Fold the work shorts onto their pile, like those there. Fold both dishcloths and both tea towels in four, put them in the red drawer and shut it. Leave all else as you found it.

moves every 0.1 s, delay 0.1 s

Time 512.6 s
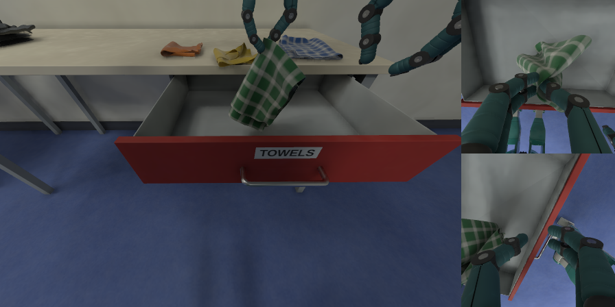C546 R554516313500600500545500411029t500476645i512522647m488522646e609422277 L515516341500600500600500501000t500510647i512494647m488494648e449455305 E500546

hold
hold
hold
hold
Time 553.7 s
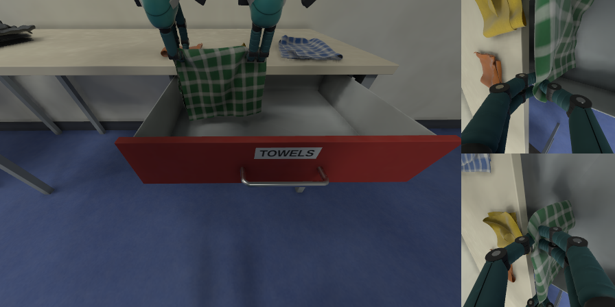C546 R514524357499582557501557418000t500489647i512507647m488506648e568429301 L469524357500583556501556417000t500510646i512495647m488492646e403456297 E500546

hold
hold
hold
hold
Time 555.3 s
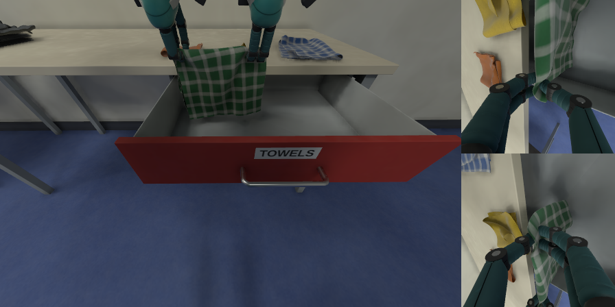C546 R514524357499582557501557418000t500489647i512507647m488506648e568429301 L469524357500583556501556417000t500510646i512495647m488492646e403456297 E500546

hold
hold
hold
hold
hold
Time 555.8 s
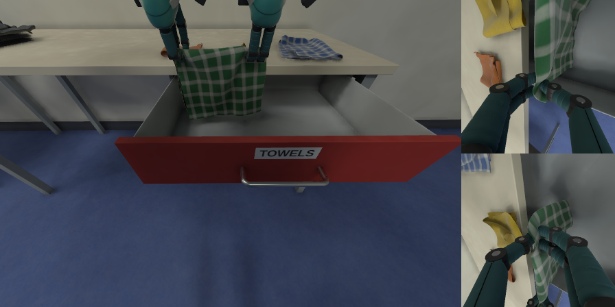C546 R514524357499582557501557418000t500489647i512507647m488506648e568429301 L469524357500583556501556417000t500510646i512495647m488492646e403456297 E500546

hold
hold
hold
hold
hold
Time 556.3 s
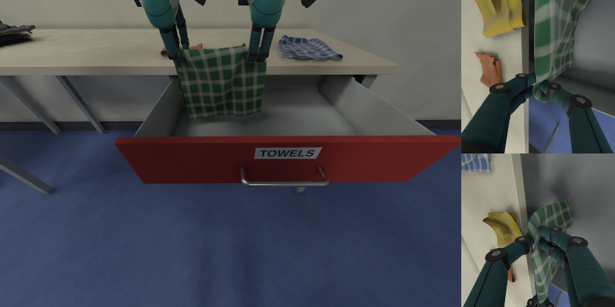C546 R514524357499582557501557418000t500489647i512507647m488506648e568429301 L469524357500583556501556417000t500510646i512495647m488492646e403456297 E500546

hold
R500502506501500500500 L499501506501500500500
R499505512503500500500 L498502512503500500500
R498509515505500500500 L498504515504500500500
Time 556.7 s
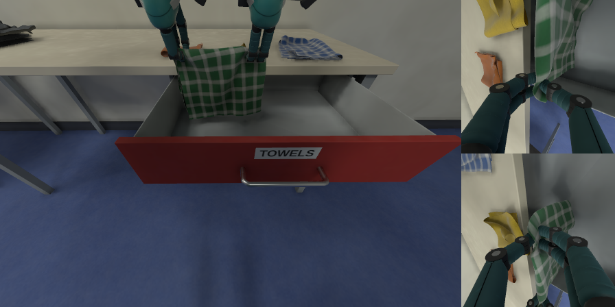C546 R514525360499581558501558419000t500489647i512507647m488506648e567431301 L469525360500581558501558419000t500510646i512495647m488492646e403457297 E500546

R497512515505500500500 L497506514505500500500
R498514510505500500500 L498508509506500500500
R499516504505500500500e495513504 L499510504505500500500
R500517498e496511503 L500512498
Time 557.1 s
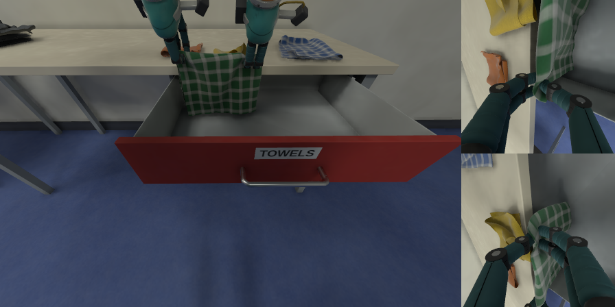C546 R513530364499577563501563423000t500489647i512507647m488506648e565436303 L468527364499577563501563423000t500510646i512495647m488492646e403459297 E500546

R501517492 L500514492
R501512488 L501511488
R500511483 L500510483
R500508481 L499507481
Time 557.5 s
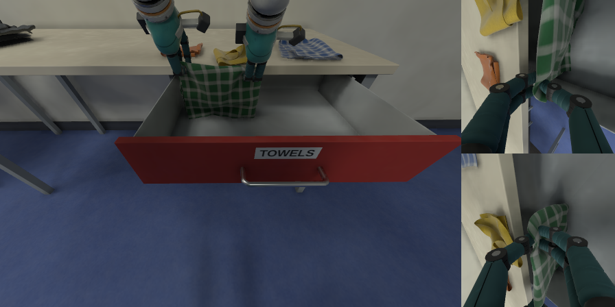C546 R513537360499576565501565424000t500489647i512507647m488506648e565441304 L469533360500577564501564423000t500510646i512495647m488492646e403463297 E500546

R500507480e501501500 L500508480
R501507481e500500500 L501508481
R501508482499500500500 L500509482
R500509482 L500510482499500500500
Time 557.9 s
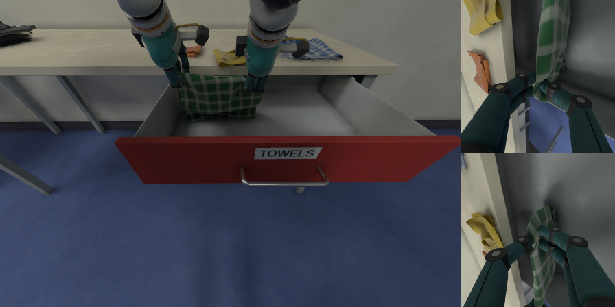C546 R513540352499576565501565424000t500489647i512507647m488506648e565442304 L469536351500577564501564423000t500510646i512495647m488492646e401465295 E500546

R500508484499500500500 L500510484
R500507487 L500508488499500500500
R500504492499501500500 L500505492499500500500
R500502496 L500503496
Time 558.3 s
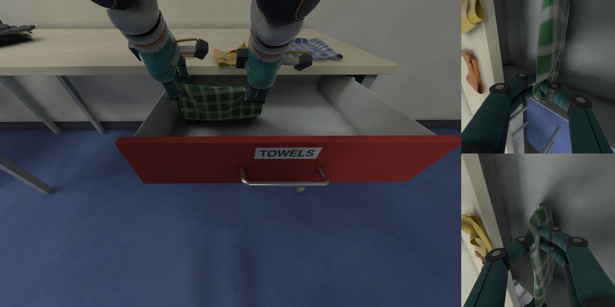C546 R513543345499577563501563423000t500489647i512507647m488506648e566445305 L468540345500578563501563423000t500510646i512495647m488492646e400468294 E500546

hold
hold
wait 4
R500504499 L500504499
R500508498501500500500 L500509498501500500500
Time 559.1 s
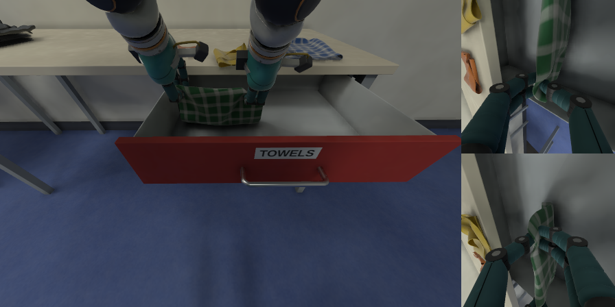C546 R513544345500578563500563422000t500489647i512507647m488506648e566445305 L468541344500578563501563422000t500510646i512495647m488492646e400469294 E500546

R500513497502500500500e495510502 L500515497502500500500
R500516497503500500500 L500518497503500500500
R500518498 L500519498e504511500
R500517500502500500500 L500519500502500500500
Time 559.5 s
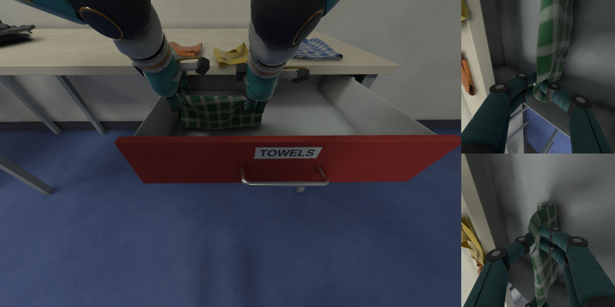C546 R513549344500576565500565424000t500489647i512507647m488506648e564449306 L469546343499576565501565424000t500510646i512495647m488492646e401473294 E500546

R501517501 L500520500
R501518500 L499521500
R500518501499500500500e495513500 L500519502499500500500
R500518502e495512500 L500520502
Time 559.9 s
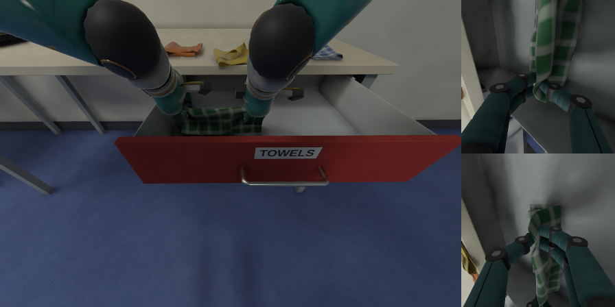C546 R513556344500575566501566425000t500489647i512507647m488506648e563457306 L469555343499575566501566425000t500510646i512495647m488492646e403478294 E500546

R500517505498500500500e496512500 L500519504498500500500
R500517506497500500500e497511500 L500518505497500500500
R500512506 L500513506
R500508503499500500500 L500509504499500500500
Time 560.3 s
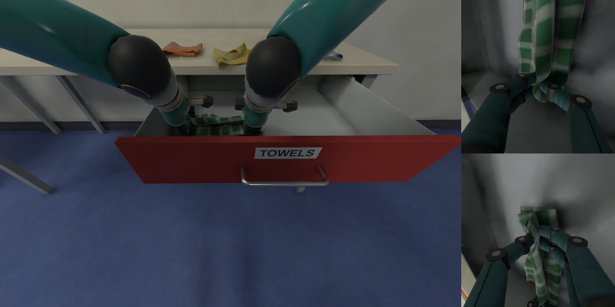C546 R513564346500577564501564423000t500489647i512507648m488506648e561462306 L469564345499577564501564423000t500510646i512495647m488492646e405482294 E500546

R500505501 L500505502
R500502501
hold
hold
R500495499498500500500 L499495498498500500500
